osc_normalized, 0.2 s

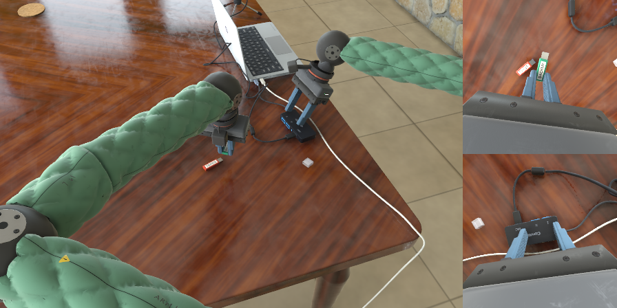R 882 23 797, -6 42 -91, 99 14 0, 52. L 785 257 830, 15 -9 -99, -54 -84 0, 15. Camera 89 469 1600, 64 -21 -74, -31 -95 0

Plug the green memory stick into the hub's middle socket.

[0.004, -0.005, -0.025, 0.000, 0.000, 0.000, 0.05, 0.103, -0.198, -0.001, -0.003, -0.007, -0.458, 1.00]
